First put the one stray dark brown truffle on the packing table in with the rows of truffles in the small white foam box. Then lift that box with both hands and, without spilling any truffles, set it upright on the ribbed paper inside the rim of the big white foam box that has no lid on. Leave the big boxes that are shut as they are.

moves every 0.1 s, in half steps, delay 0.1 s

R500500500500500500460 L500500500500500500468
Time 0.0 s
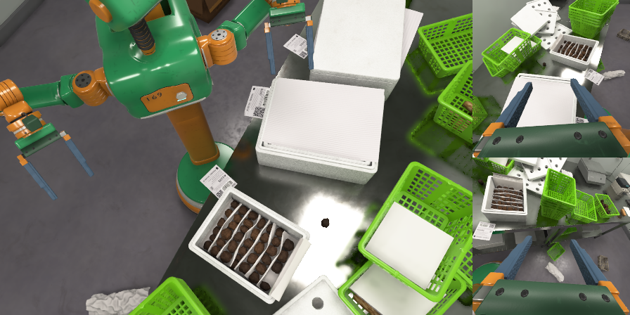C566 R387675312539567436429477433080e332669370 L517670379506565424400509500080e507675450

R509506496 L503508488500498500500
R523512488500498497500 L508522471501494502500
R540520477501494494500 L514538449502488503500
R554528469501492492500 L520550430505484504500
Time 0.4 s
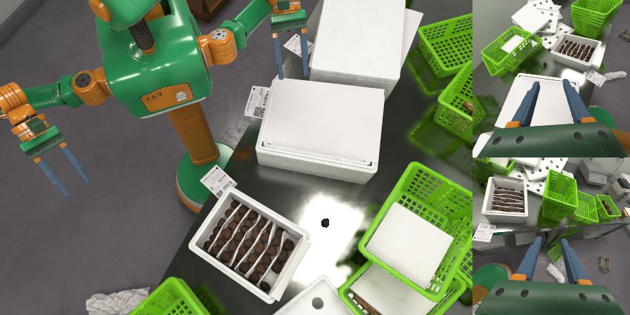C566 R390676310540566437430478432040e332669368 L518673375508566425400508497048e508675449

R565532464502492489500 L523558420505482504500
R570534463502492489500 L524562419502480503500
R570532463502492489500 L526560421502480503500
R571530464500490487500 L522560423502480503500
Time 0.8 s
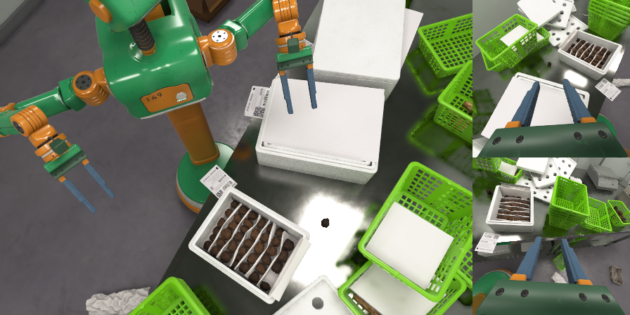C566 R404684302548565441432484428040e335671358 L523686357516569429401506484048e512671445

R572532463500490487500 L521562422502480503500
R572532463499492488500 L520562420502480503500
R570530463499492488500 L520562423502480503500
R571530464500490487500 L520562423502478503500
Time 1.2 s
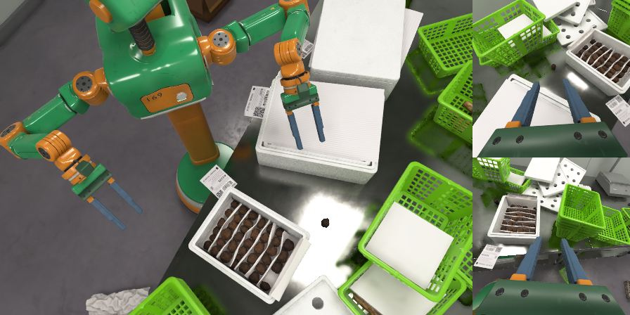C566 R420691293557561445436490424040e343677346 L527700340522572434405503470048e522669430

R571530464500490487500 L520562423502478503500
R571530464500492487500 L518564424502480503500
R566528465502492489500 L516564425502480503500
R559526468500492490500 L514560429502480503500e493534410
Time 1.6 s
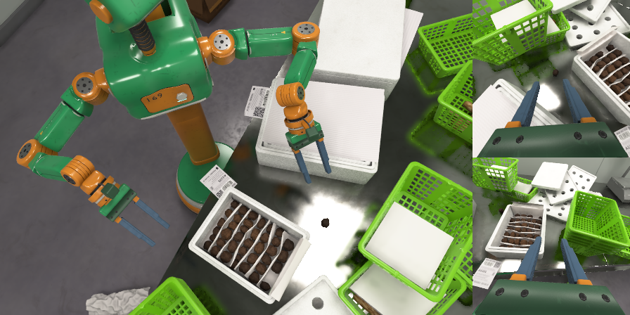C566 R436698285565557450441497419040e353683338 L531714322529575441410501456048e527676410

R545520476498494491500 L511548444501484502500e489522428
R531514484500496493500 L506534461500488500500
R517506492 L502518479500492500500
L501506494
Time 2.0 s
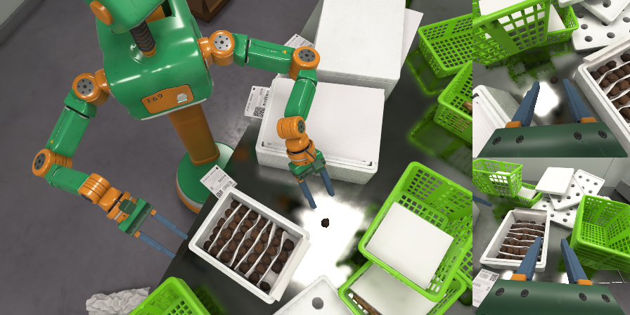C566 R445703280570554453444500417040e361688333 L533724311534577446415500447048e526682395

hold
hold
R500500500
hold
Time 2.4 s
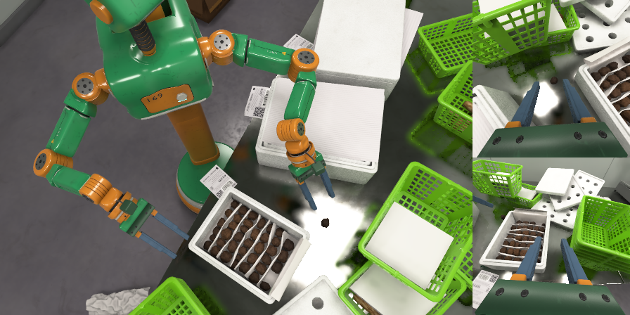C566 R445703280570553453444500417040e362688333 L534724311535577446416500446048e525682393

hold
L497498500
hold
L497498502
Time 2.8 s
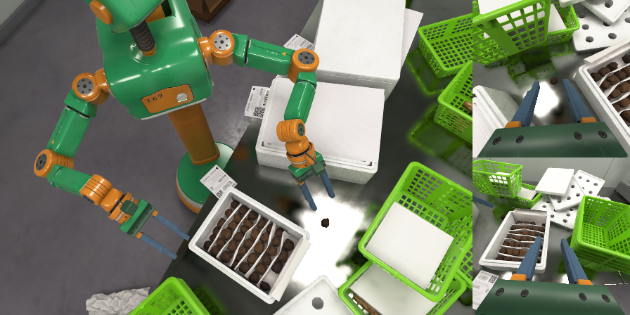C566 R445703280570553453444500417040e362688333 L534724310534577446416500446048e525682393

hold
hold
L502516496
L505536486
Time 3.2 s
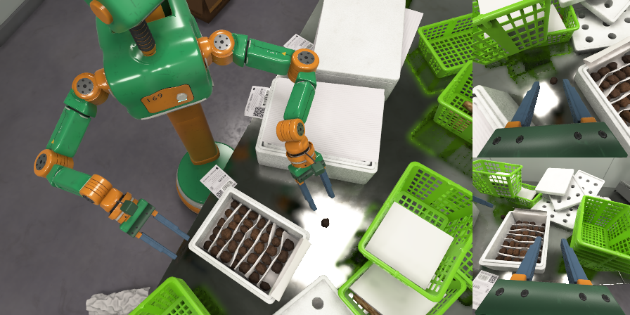C566 R445703280570553453444500417040e362688333 L534724310535577446416500446048e525682393

L509556478
L511570474
L511570474
L507560480
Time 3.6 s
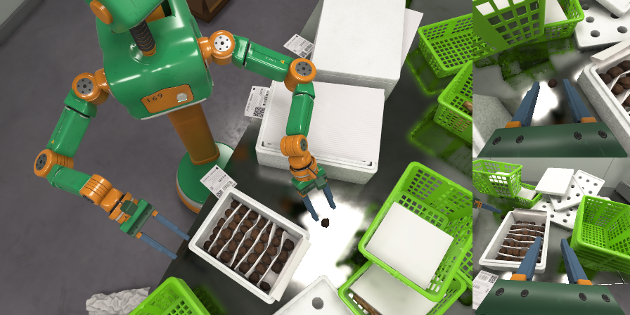C566 R445703280570553453444500417040e362688333 L536737305534577446416500446048e523687389

L505550486
L504542492
L504534495
L502528496
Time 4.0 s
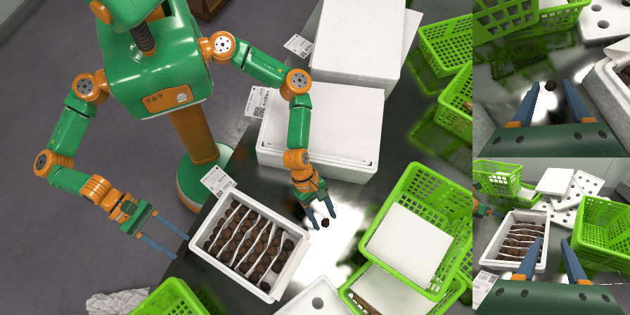C566 R445703280570553453444500417040e362688333 L537748301534577446416500446048e520692385

L500516500
hold
hold
L498498501500500500497
hold
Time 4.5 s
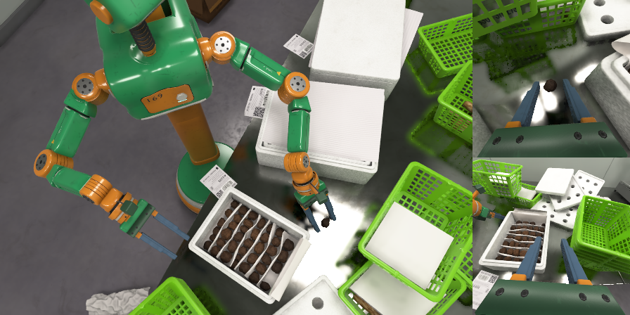C566 R445703280570553453444500417040e362688333 L538751301534577446415500447048e519693384

L498500501500500500497
hold
L497498502500500500497
hold
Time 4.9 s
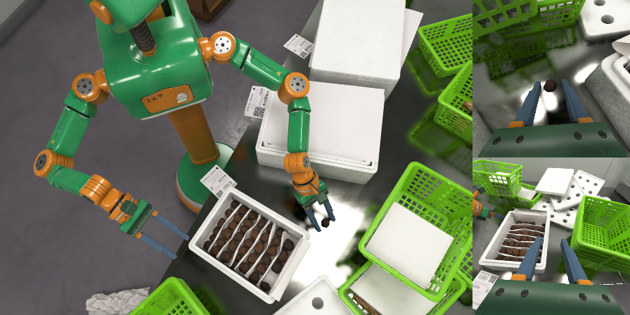C566 R445703280570553453444500417040e362688333 L538751301534577446415500447042e519694384

L500498503500500500497
hold
L498498501500500500497
hold
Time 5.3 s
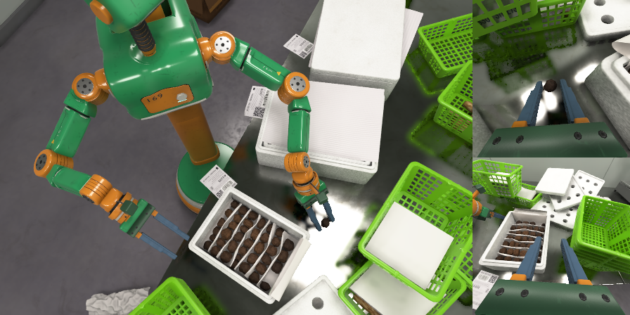C566 R445703280570553453444500417040e362688333 L538751301534577446415500447036e519693384

L497500502499500498497
hold
L498500504500500500497
L500498503
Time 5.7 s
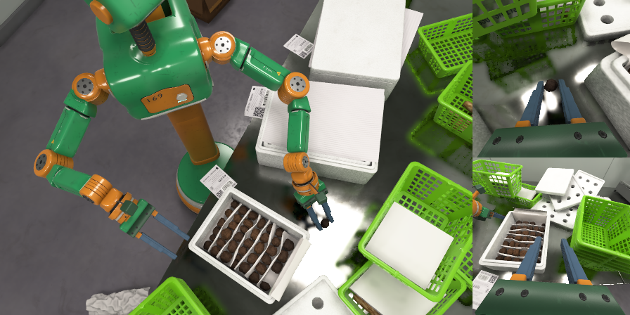C566 R445703280570553453444500417040e362688333 L537751301535576446416500447030e519694384

L498498501500500500497
hold
hold
hold
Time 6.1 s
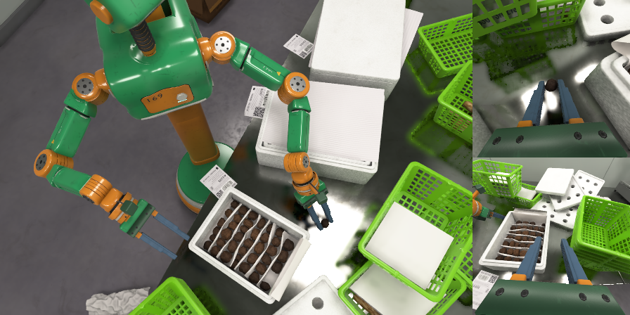C566 R445703280570553453444500417040e362688333 L537751301534577446415500447026e519694384

L500498503500500500497
L500496503
L496476505
L492450509
L490424513
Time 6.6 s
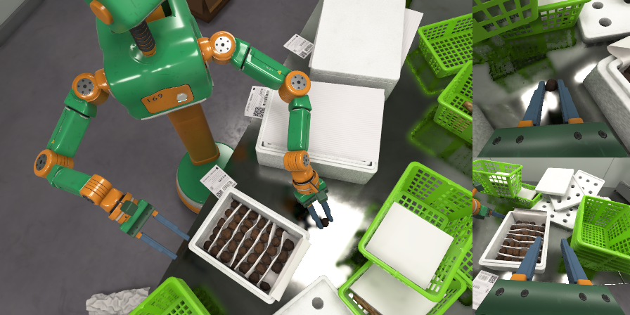C566 R445703280570553453444500417040e362688333 L537747301534577446415500447025e519693385

L486408511
L473404500496502498500
L456410485493504498500
L437438462489504496500
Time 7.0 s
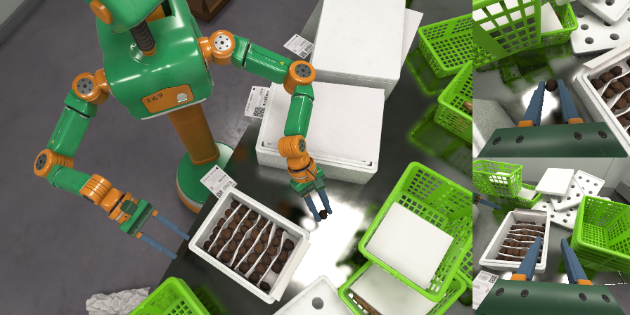C566 R445703280570553453444500417040e362688333 L533728302535575444415500447025e522686387

L421468444487504492500e472500446
L415488434484504489500e462508439
L414496432483506490500
L415500434483506490500
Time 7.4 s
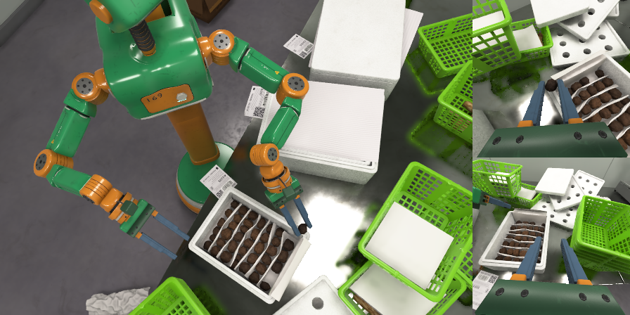C566 R445703279570553453444500417040e362688333 L516722290537567436414500450025e517686377

L415502434483506490500
L418504437484506492500e436506445
Re499494498 L425504444485506494500e440492453
L447510462488504494500e453492468
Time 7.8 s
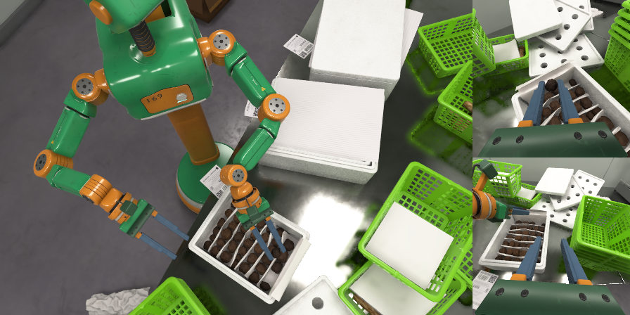C566 R445703280570553453444500417040e362688333 L498722276539557428412500453025e505688365

L470518480e470498483
R501500504 L490514493497502500500e487498492
hold
hold
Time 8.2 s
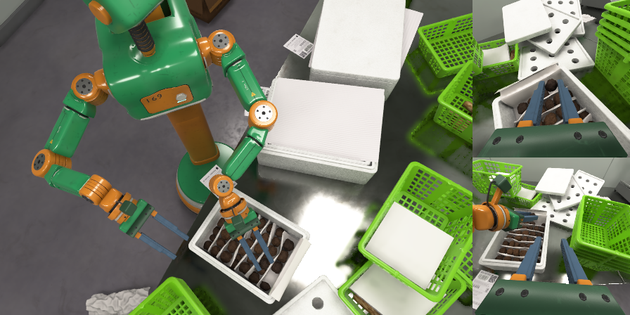C566 R445703280570553453444500417040e361687333 L492725271539553425411500454025e498687360

hold
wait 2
L501500504
L502500506
hold
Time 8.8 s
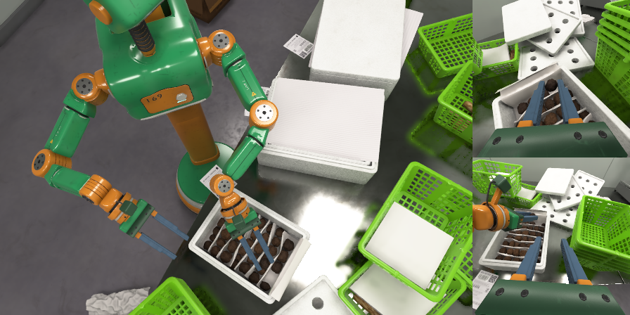C566 R445703280570553453444500417040e361687333 L493725271539553425411500454025e498687360

hold
hold
L501514494500498500500
L501530484500494500500e465500484
L500542477501492502500e449498478
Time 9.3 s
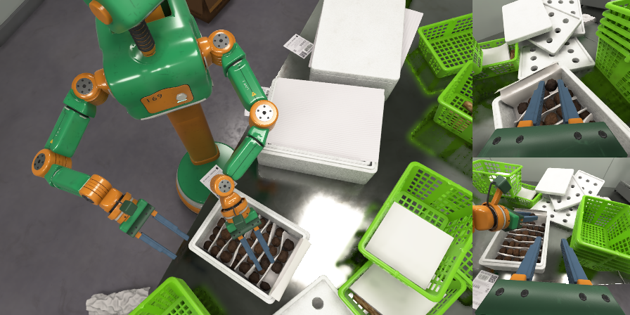C566 R445703280570553453444500417040e361687333 L493726271539553425411500454025e497688360

L503542478501494502500e442508479
L504536485500496500500e449508486
L504532492500496500500
L505526496
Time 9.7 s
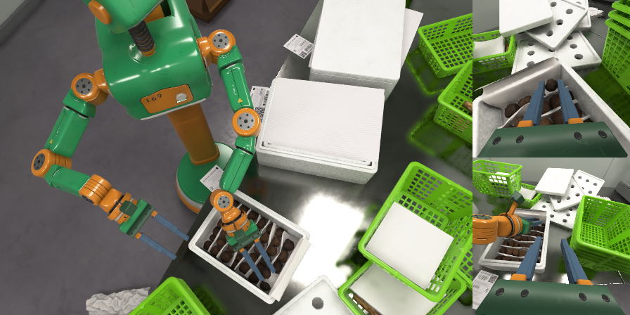C566 R445703279570553453444500417040e361687333 L493735266542554427414500450025e486688356

L506522501500500500506
L504512502
hold
hold
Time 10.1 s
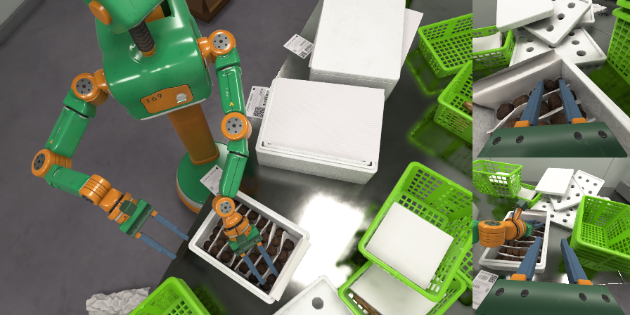C566 R445703280570553453444500417040e361687333 L494740264543554428414500449031e480691355

hold
hold
hold
hold
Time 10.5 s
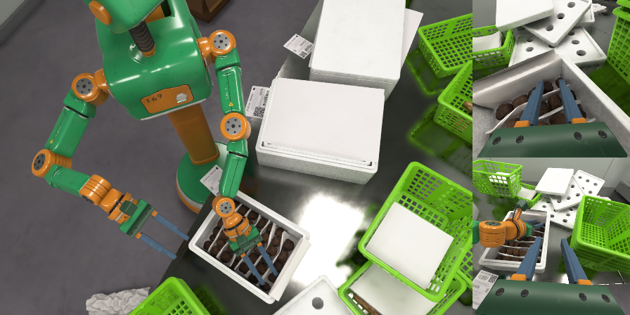C566 R445703280570553453444500417040e361687333 L494740264543554428414500449031e480691355

hold
L500498507
L502496509
hold
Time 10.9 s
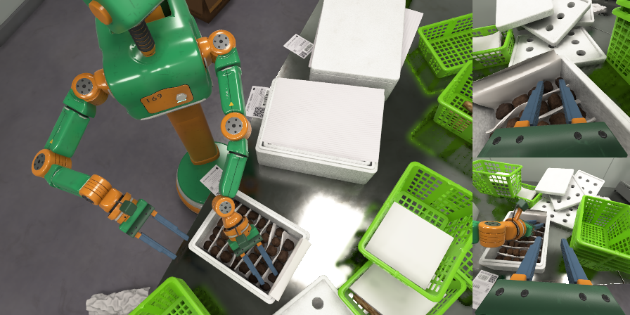C566 R445703280570553453444500417040e361687333 L494740264543554428414500449031e480691355

hold
hold
hold
R502506503 L493478508e513480498
